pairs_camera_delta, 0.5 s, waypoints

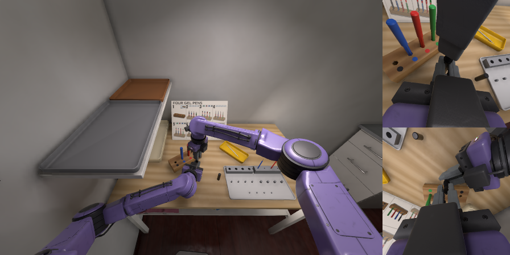R 32 150 669, 0 76 65, -68 48 -56, 12. L 32 204 716, 27 -16 95, 95 21 -23, 11. Base. Camera 1492, 0 -76 -65

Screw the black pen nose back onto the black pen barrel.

R: position x=+0 y=+0 z=+0 rotation rx=-0.1 ry=+54.0 rz=+46.5 grip=-4 | L: position x=+0 y=+0 z=-1 rotation rx=+0.0 ry=+0.0 rz=-0.1 grip=-11 | base forward=+0 left=+0 turn_left=+0.0
